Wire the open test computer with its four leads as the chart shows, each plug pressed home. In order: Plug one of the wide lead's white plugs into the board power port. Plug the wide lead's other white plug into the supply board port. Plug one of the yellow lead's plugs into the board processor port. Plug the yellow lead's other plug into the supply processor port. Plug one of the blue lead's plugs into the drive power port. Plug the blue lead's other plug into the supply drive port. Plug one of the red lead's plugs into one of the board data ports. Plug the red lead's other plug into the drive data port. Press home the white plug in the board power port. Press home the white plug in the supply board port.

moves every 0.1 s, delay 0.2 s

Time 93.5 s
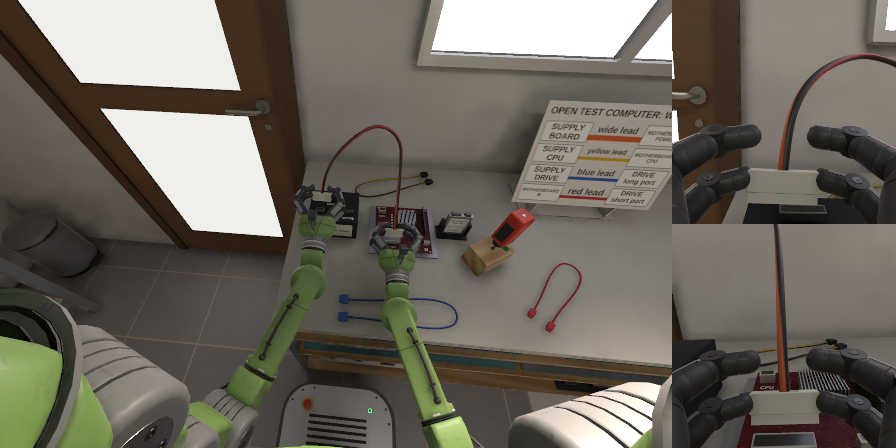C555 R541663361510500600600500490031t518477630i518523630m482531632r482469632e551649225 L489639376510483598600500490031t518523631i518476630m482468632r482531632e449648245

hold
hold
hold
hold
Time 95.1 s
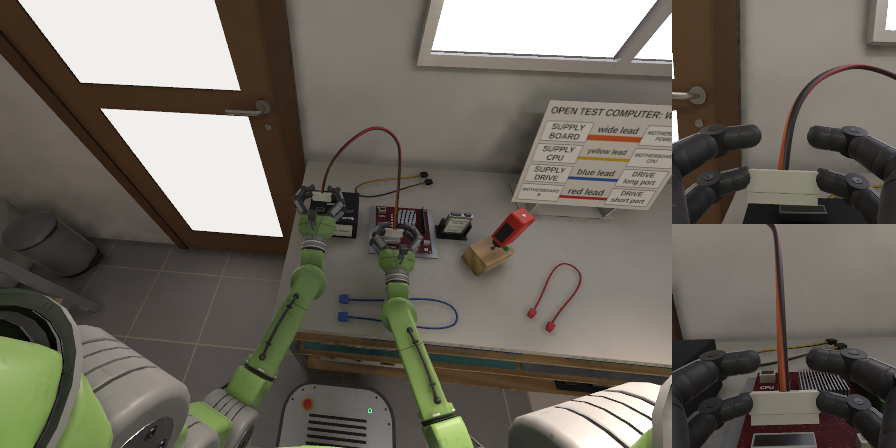C555 R541663361510500600600500490031t518477630i518523630m482531632r482469632e551649225 L489639376510483598600500490031t518523631i518476630m482468632r482531632e449648245

hold
hold
hold
hold
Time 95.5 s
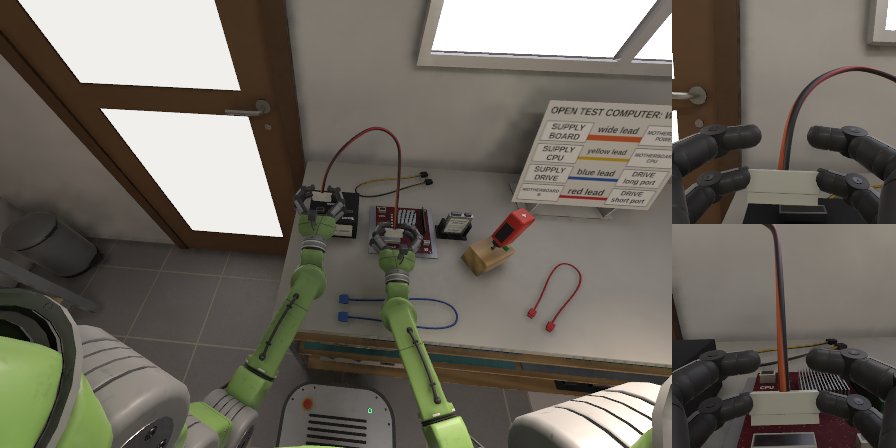C555 R541663361510500600600500490031t518477630i518523630m482531632r482469632e551649225 L489639376510483598600500490031t518523631i518476630m482468632r482531632e449648245

hold
hold
hold
hold
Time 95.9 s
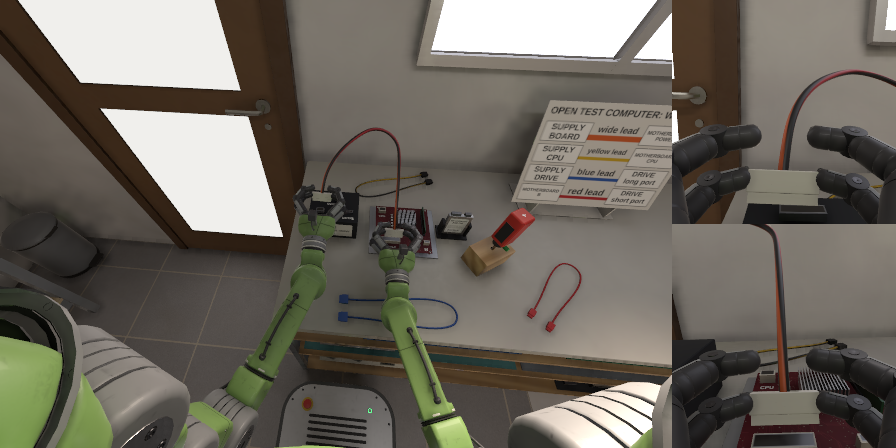C555 R541663361510500600600500490031t518477630i518523630m482531632r482469632e551649225 L489639376510483598600500490031t518523631i518476630m482468632r482531632e449648245

hold
hold
hold
hold
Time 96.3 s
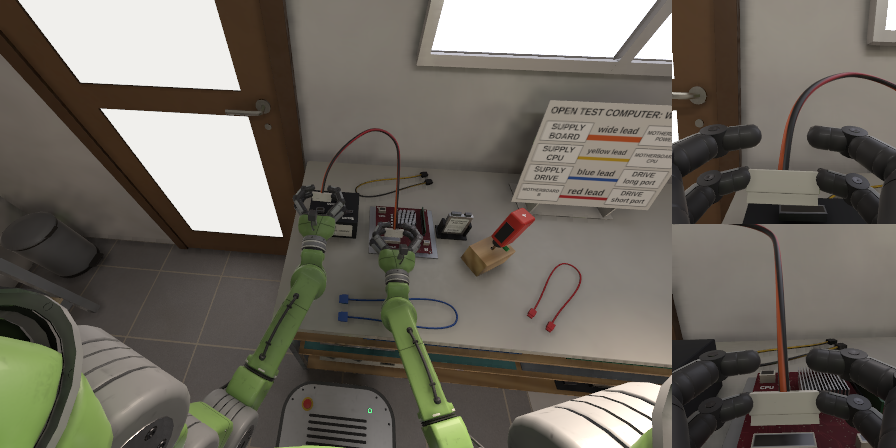C555 R541663361510500600600500490031t518477630i518523630m482531632r482469632e551649225 L489639376510483598600500490031t518523631i518476630m482468632r482531632e449648245

hold
hold
hold
hold
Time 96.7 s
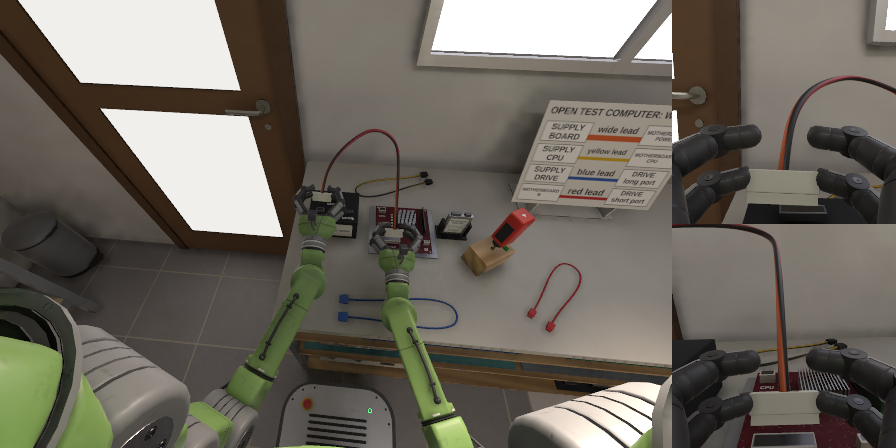C555 R541663361510500600600500490031t518477630i518523630m482531632r482469632e551649225 L489639376510483598600500490031t518523631i518476630m482468632r482531632e449648245

hold
hold
hold
hold
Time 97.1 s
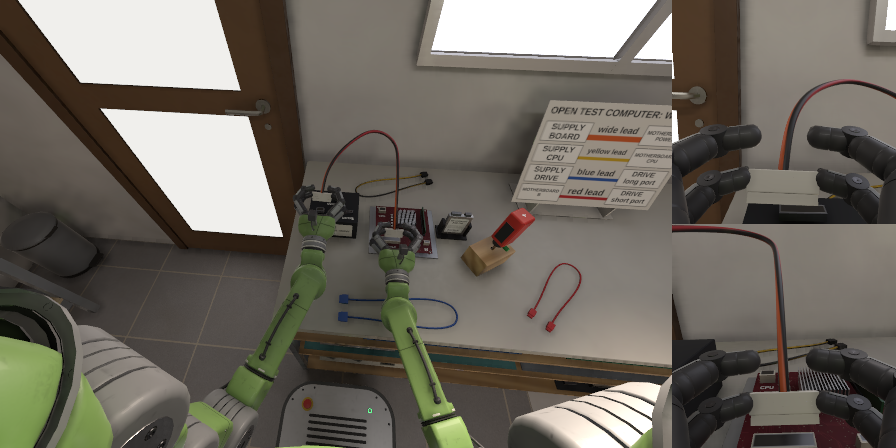C555 R541663361510500600600500490031t518477630i518523630m482531632r482469632e551649225 L489639376510483598599500490031t518523631i518476630m482468632r482531632e449648245

hold
hold
hold
hold
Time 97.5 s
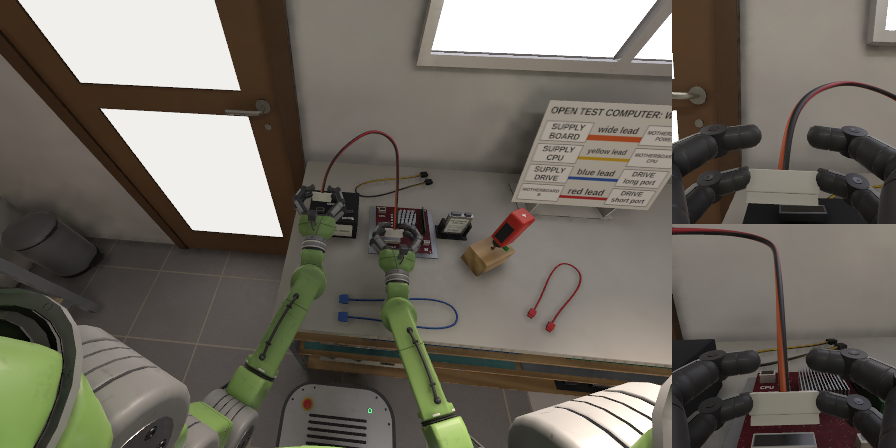C555 R541663361510500600600500490031t518477630i518523630m482531632r482469632e551649225 L489639376510483598600500490031t518523631i518476630m482468632r482531632e449648245

hold
hold
hold
hold
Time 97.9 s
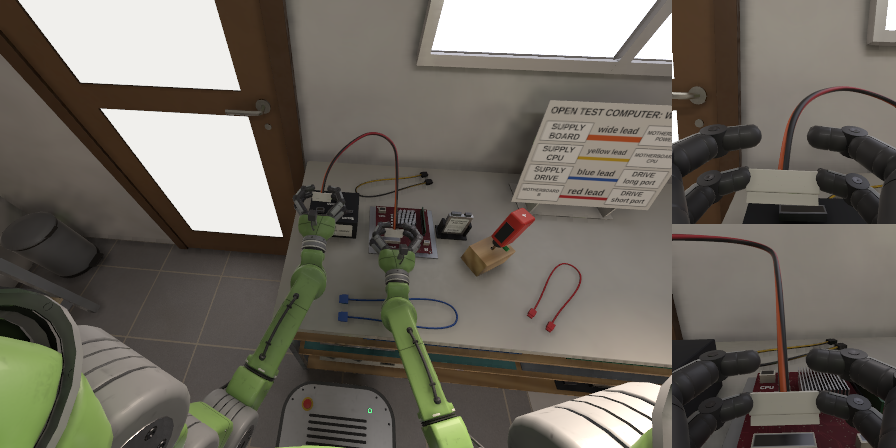C555 R541663361510500600600500490031t518477630i518523630m482531632r482469632e551649225 L489639376510483598599500490031t518523631i518476630m482468632r482531632e449648245

hold
hold
hold
hold
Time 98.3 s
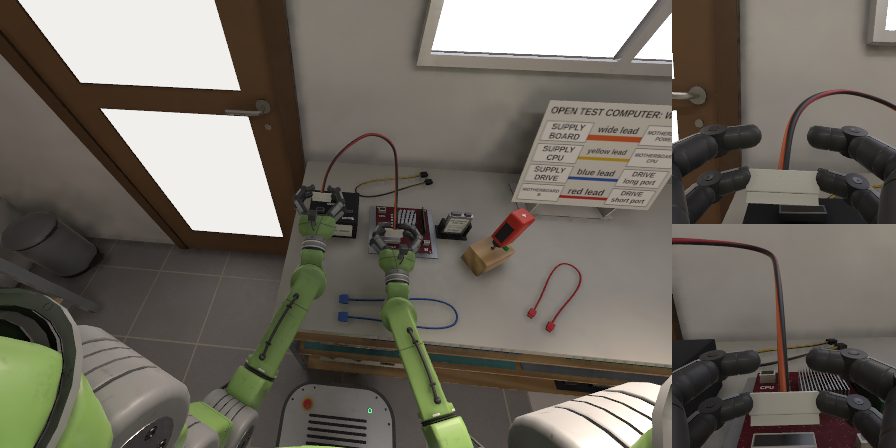C555 R541663361510500600600500490031t518477630i518523630m482531632r482469632e551649225 L489639376510483598599500490031t518523631i518476630m482468632r482531632e449648245

hold
hold
hold
hold
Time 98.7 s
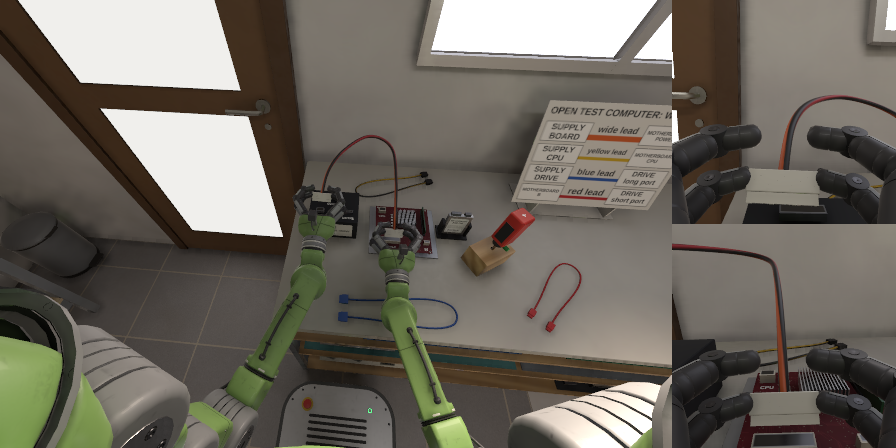C555 R541663361510500600600500490031t518477630i518523630m482531632r482469632e551649225 L489639376510483598600500490031t518523631i518476630m482468632r482531632e449648245

hold
hold
hold
hold
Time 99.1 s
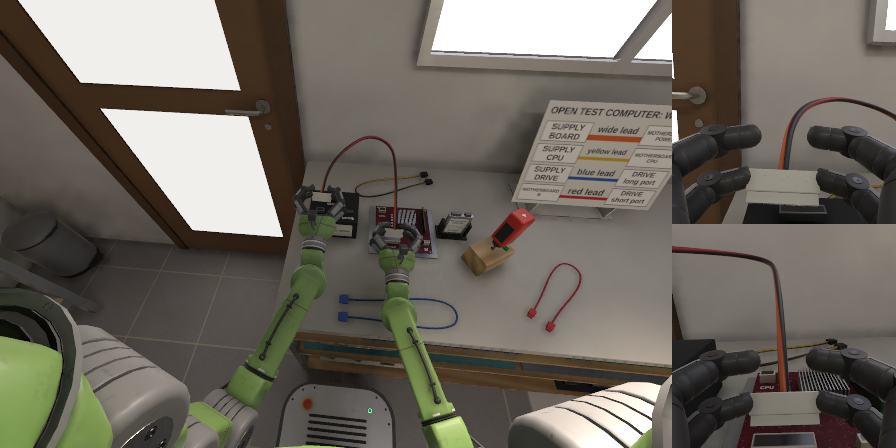C555 R541663361510500600600500490031t518477630i518523630m482531632r482469632e551649225 L489639376510483598599500490031t518523631i518476630m482468632r482531632e449648245

hold
hold
hold
hold
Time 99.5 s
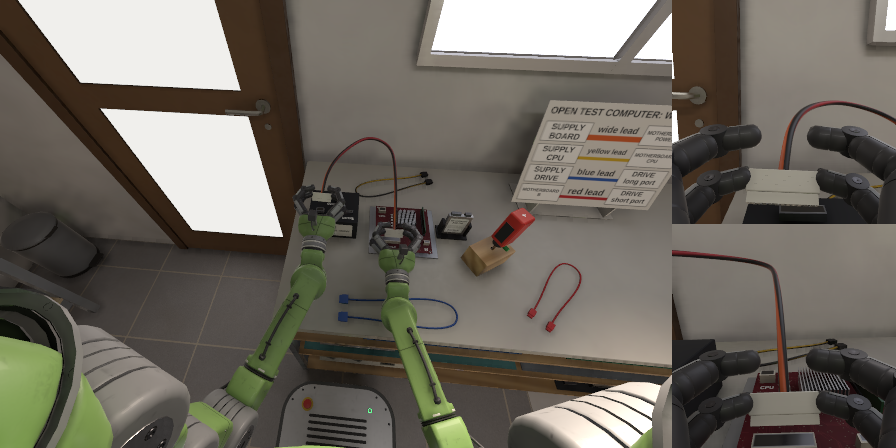C555 R541663361510500600600500490031t518477630i518523630m482531632r482469632e551649225 L489639376510483598599500490031t518523631i518476630m482468632r482531632e449648245

hold
hold
hold
hold
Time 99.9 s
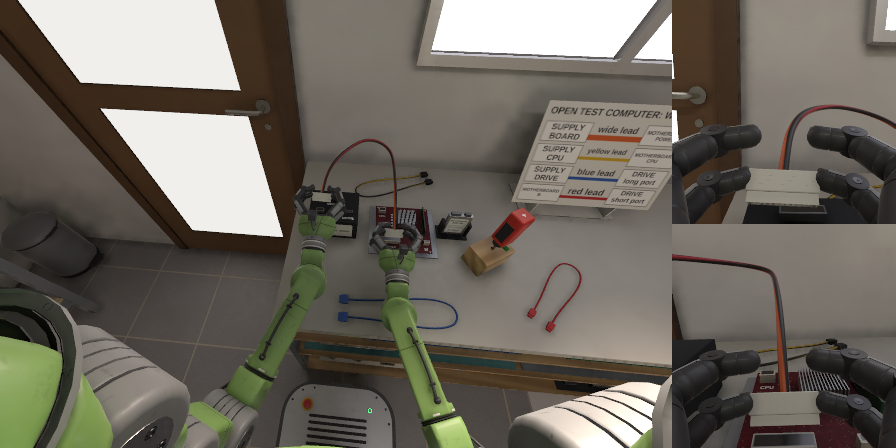C555 R541663361510500600600500490031t518477630i518523630m482531632r482469632e551649225 L489639376510483598599500490031t518523631i518476630m482468632r482531632e449648245

hold
hold
hold
hold
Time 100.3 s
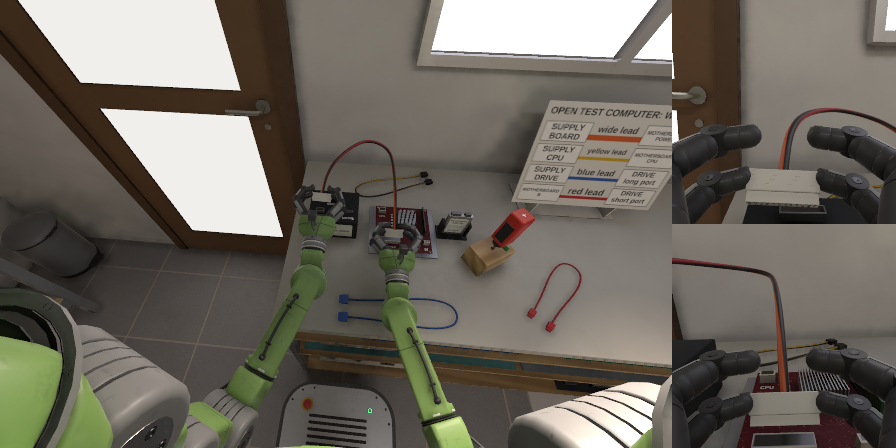C555 R541663361510500600600500490031t518477630i518523630m482531632r482469632e551649225 L489639376510483598599500490031t518523631i518476630m482468632r482531632e449648245

hold
hold
hold
hold
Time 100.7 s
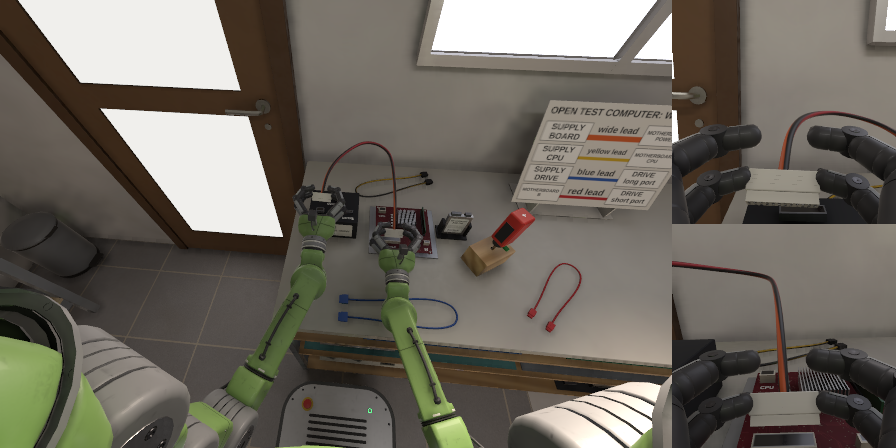C555 R541663361510500600600500490031t518477630i518523630m482531632r482469632e551649225 L489639376510483598599500490031t518523631i518476630m482468632r482531632e449648245

hold
hold
hold
hold
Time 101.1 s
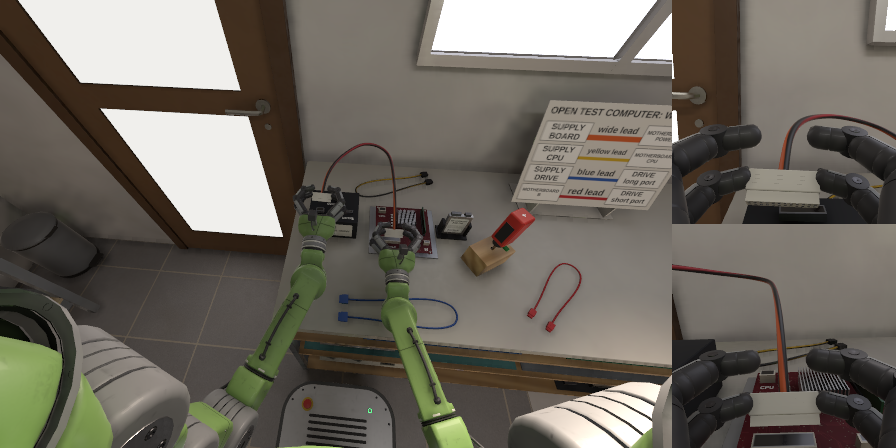C555 R541663361510500600600500490031t518477630i518523630m482531632r482469632e551649225 L489639376510483598599500490031t518523631i518476630m482468632r482531632e449648245

hold
hold
hold
hold
